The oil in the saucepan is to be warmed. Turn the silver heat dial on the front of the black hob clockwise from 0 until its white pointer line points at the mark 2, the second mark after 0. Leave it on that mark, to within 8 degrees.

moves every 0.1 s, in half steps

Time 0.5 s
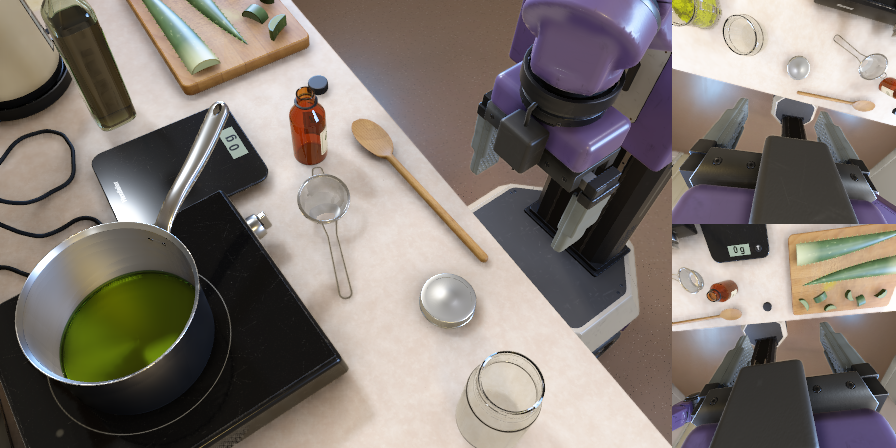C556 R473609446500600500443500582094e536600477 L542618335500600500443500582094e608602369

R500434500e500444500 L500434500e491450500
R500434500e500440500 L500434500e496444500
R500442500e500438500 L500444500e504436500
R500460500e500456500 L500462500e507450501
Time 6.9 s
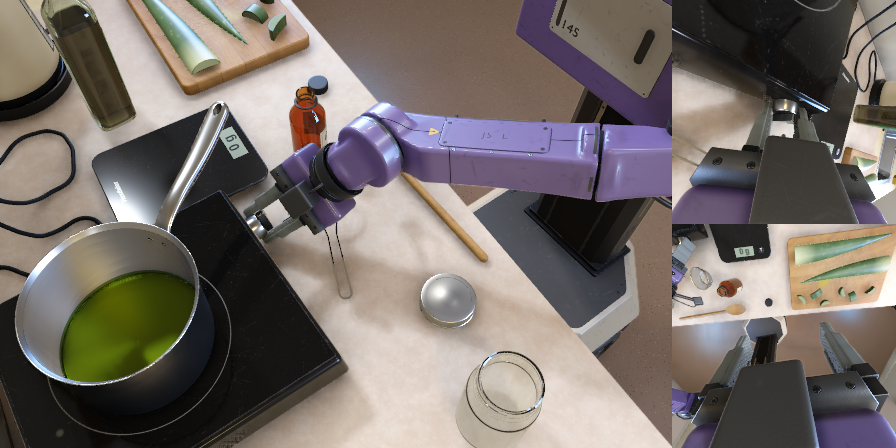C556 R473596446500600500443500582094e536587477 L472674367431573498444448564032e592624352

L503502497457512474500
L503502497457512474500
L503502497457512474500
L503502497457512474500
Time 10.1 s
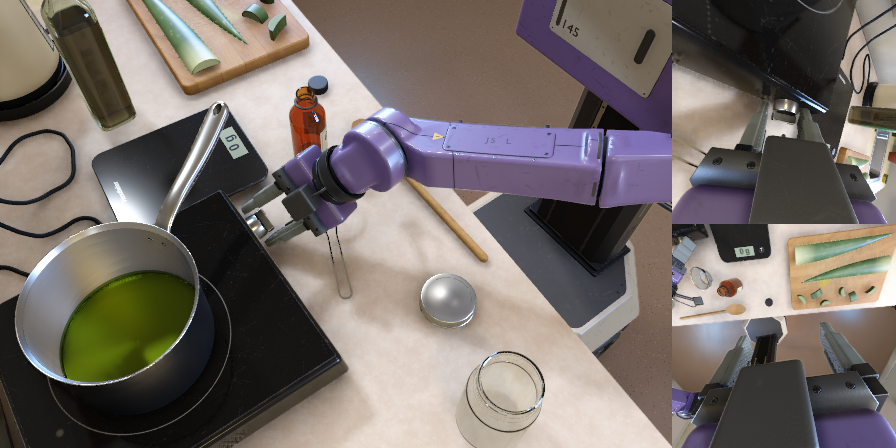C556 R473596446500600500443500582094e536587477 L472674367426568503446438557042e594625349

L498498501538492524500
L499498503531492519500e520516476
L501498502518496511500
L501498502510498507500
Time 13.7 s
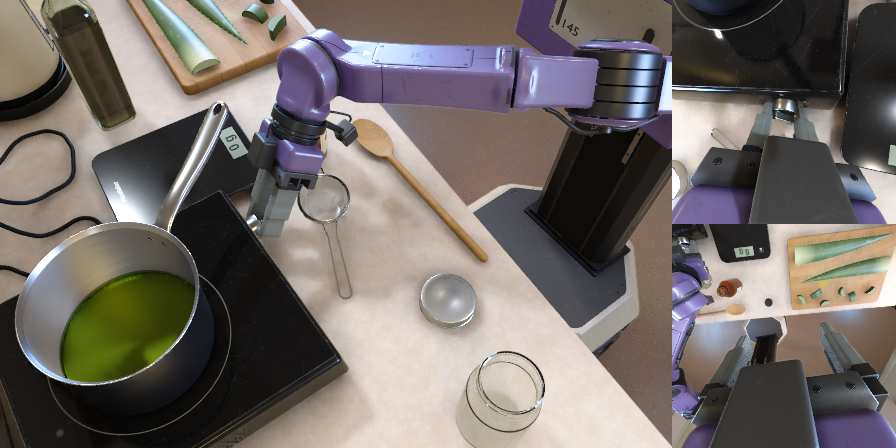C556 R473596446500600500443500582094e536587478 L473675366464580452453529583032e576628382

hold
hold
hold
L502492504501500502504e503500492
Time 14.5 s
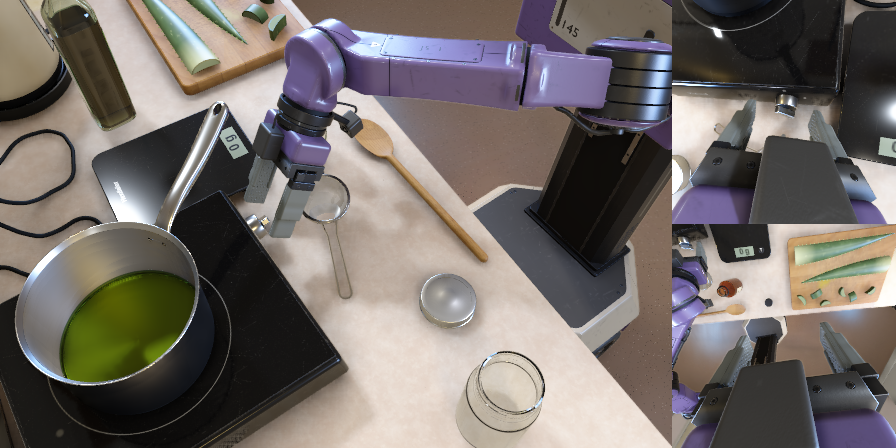C556 R473596446500600500443500582094e536587477 L475670368462580454452525584074e579623378

L541418523517496512500
L538428516516496510500
L532442507514496507500e534460464
L521462503
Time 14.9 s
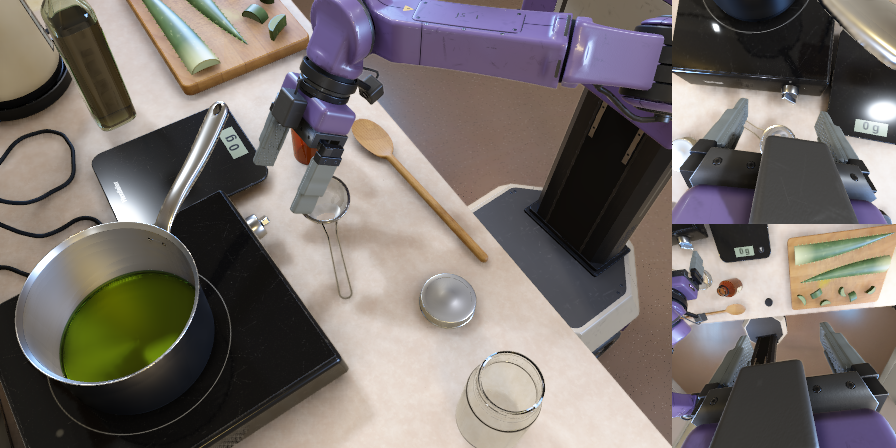C556 R473596446500600500443500582094e536587477 L481658371458582460449515585094e586612371

L513480500505498502500
hold
L502496499
hold
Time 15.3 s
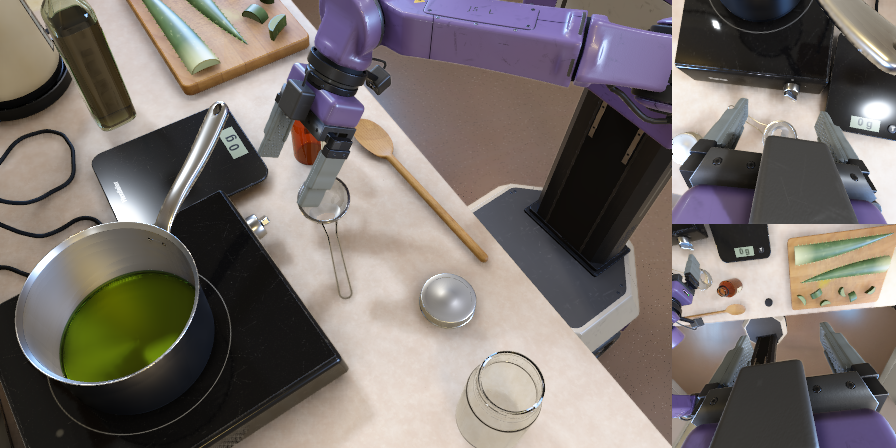C556 R473596446500600500443500582094e536587478 L483655371458582462448513584094e587611369

hold
hold
hold
hold
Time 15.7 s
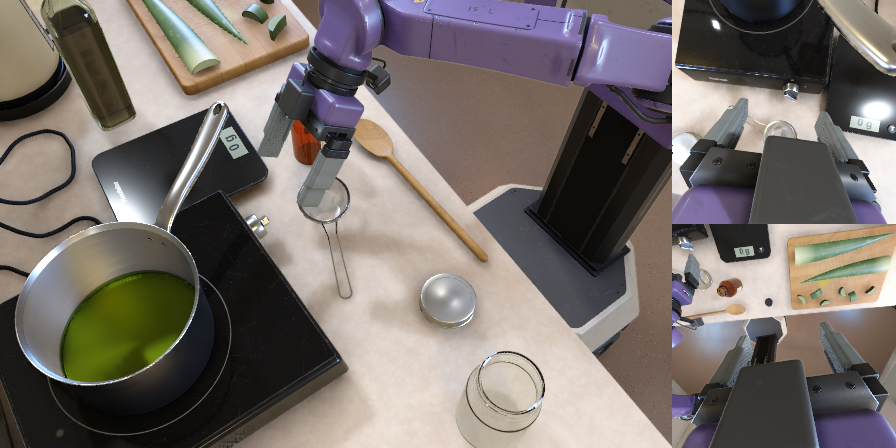C556 R473596446500600500443500582094e536587478 L483655371458582462448513584094e587611370

hold
hold
hold
hold
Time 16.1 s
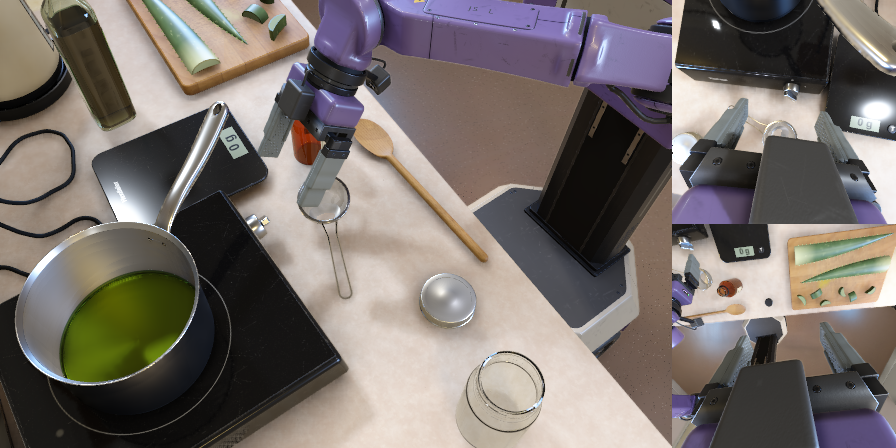C556 R473596446500600500443500582094e536587478 L483655371458582462448513584094e587611369

hold
hold
hold
hold
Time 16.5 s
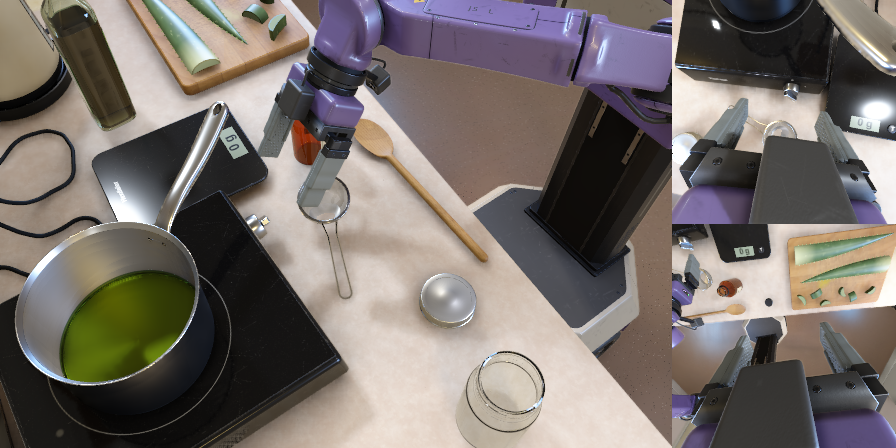C556 R473596446500600500443500582094e536587478 L483655371458582462448513584094e587611369

hold
hold
hold
hold
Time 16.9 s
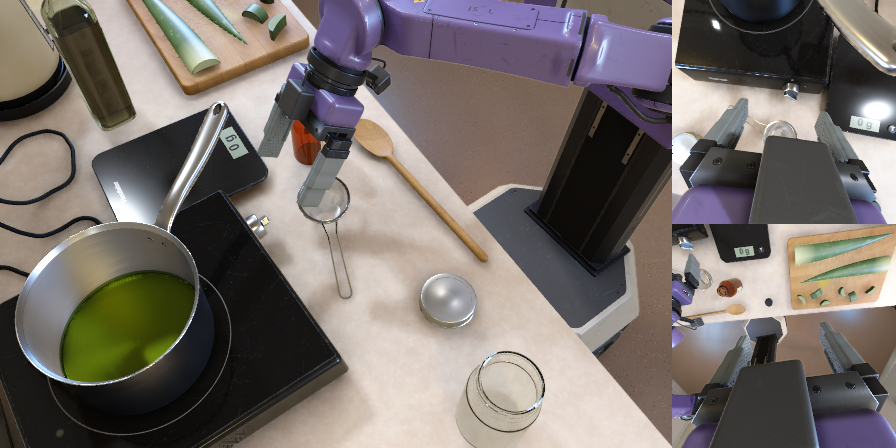C556 R473596446500600500443500582094e536587478 L483655371458582462448513584094e587611369

done
